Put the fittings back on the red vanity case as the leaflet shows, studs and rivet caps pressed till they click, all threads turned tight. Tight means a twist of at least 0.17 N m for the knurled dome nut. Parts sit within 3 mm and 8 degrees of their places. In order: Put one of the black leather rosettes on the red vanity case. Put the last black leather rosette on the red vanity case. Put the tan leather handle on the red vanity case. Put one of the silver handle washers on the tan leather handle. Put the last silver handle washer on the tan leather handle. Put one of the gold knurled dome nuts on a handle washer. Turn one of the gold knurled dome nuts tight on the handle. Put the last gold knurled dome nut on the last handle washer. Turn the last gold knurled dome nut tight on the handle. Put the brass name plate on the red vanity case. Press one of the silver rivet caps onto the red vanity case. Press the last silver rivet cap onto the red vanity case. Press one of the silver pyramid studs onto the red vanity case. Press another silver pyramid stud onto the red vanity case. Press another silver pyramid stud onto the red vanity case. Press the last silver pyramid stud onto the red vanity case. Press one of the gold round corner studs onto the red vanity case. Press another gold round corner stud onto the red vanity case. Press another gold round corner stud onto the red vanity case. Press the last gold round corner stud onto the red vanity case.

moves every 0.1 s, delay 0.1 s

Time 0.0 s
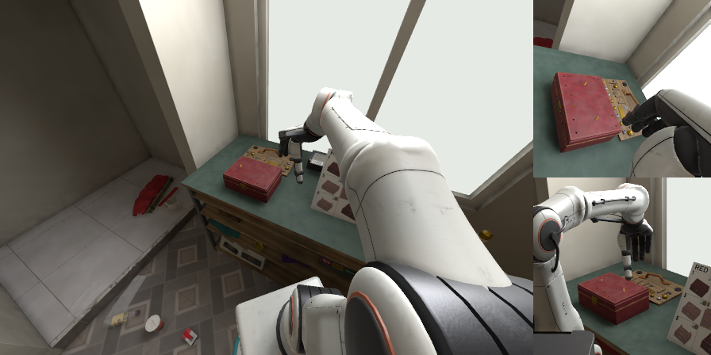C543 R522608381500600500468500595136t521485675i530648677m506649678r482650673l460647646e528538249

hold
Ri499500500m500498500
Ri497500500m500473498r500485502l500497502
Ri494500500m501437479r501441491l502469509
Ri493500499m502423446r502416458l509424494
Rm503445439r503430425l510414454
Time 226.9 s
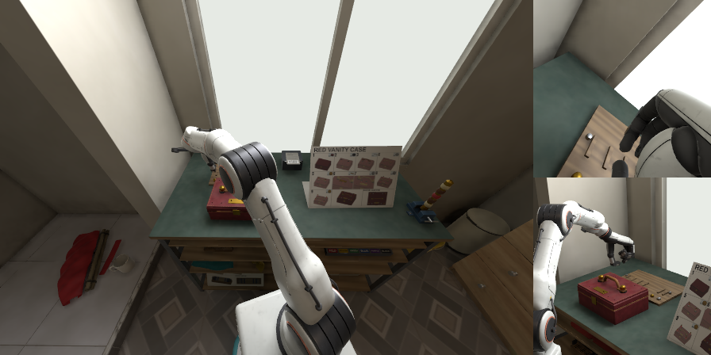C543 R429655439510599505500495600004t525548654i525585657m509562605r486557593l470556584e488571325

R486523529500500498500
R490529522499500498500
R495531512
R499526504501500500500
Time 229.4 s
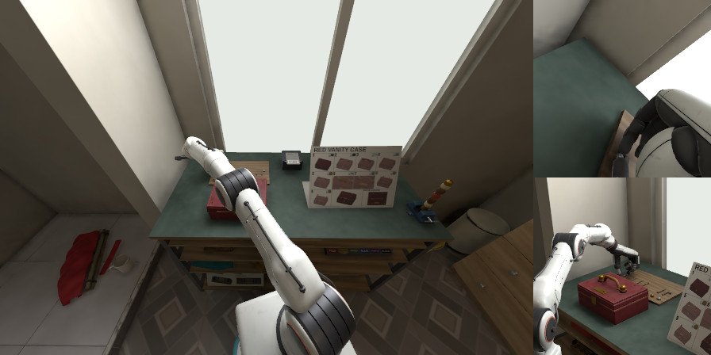C543 R422676450515599503499497600000t525553655i526580657m509562605r486557593l470556584e481593334

Rt500500499i500498499
Rt500502497i500497497m500500498r500500498l500500498
Rm500500495r500500496l500500496
Rt501505498i501496498r500500496l501500496
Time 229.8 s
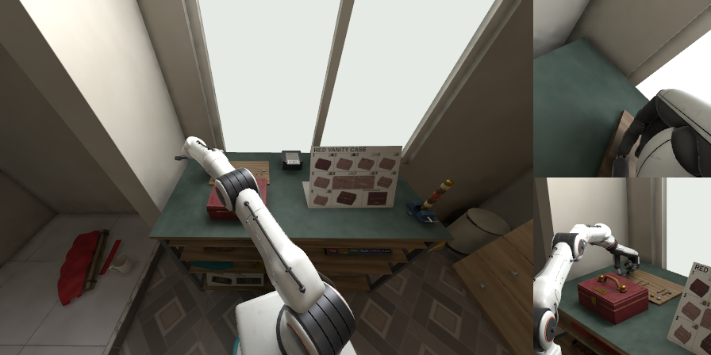C543 R422676450515599503499497600000t524552654i526579656m509562603r486557591l470556582e481593334

Rt501506498i501495498m500500495r500500496l501501496
Rm500500496r500500496l501501496
Rt500505498i500496498m500500496r500501496
Rt500503499i500497499m500500496r500501496l500501497
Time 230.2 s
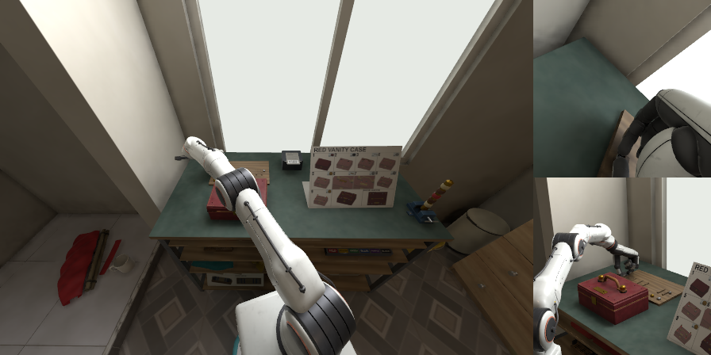C543 R422676450515599503499497600000t524552655i526579657m509562597r486557586l470557577e481593334

Rm500501497
Rm500501499r499502499l500501500
R501497499m500500501r499501501l500500501
R501489499
R502479498500499500500
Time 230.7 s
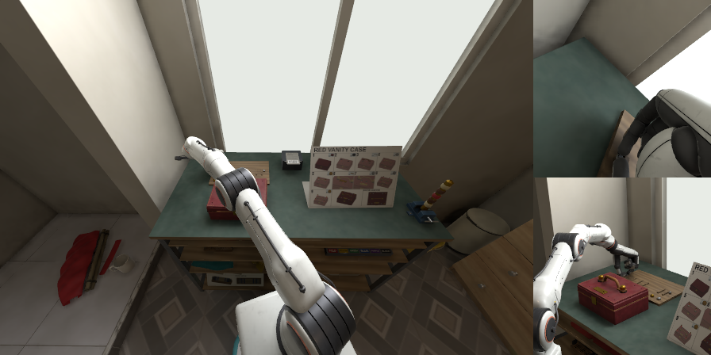C543 R422675450515599503499498600000t524552655i526579657m509562595r486559585l469558577e481592334

R506469491500494500500
R510465482500489500500
R514468474500487501500
R517480467499488500500t501504498i501496498
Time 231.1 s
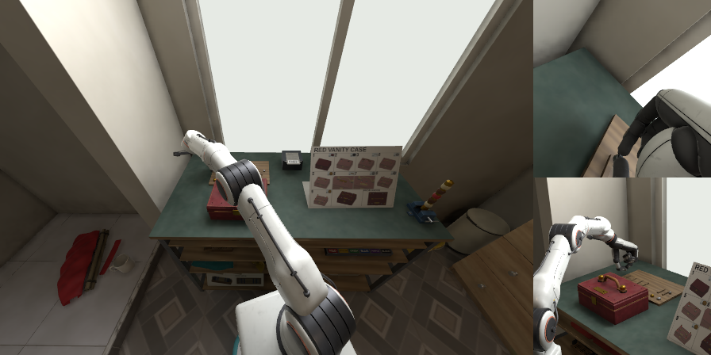C543 R425662445514599505487497599000t524552655i526579657m509562595r486559585l469558577e487574327

R520485462499488500500t501505498m500501499r500501499l501500499
R522484458499486500500i501495498m500501497r500501497l501501498
R524482453499485500500m500501496l500501497
R525482453498485500500i501495497m500501496r500501497l500501497
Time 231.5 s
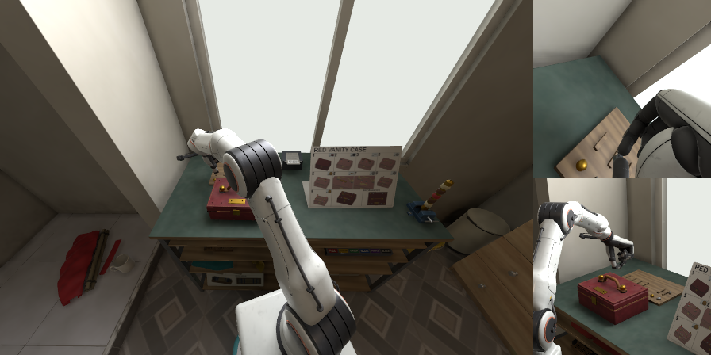C543 R434655428513599509467496594000t524552655i526579657m509563593r486559583l469558575e500554312

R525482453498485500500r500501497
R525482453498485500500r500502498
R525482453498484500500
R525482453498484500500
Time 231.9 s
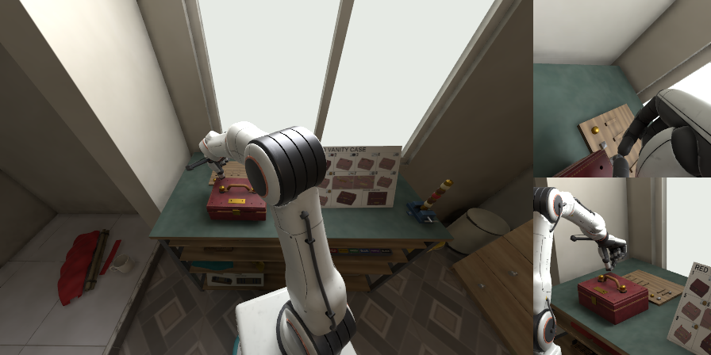C543 R444648408511599512446496584000t524552655i526579657m509564590r486561580l469559573e514541295

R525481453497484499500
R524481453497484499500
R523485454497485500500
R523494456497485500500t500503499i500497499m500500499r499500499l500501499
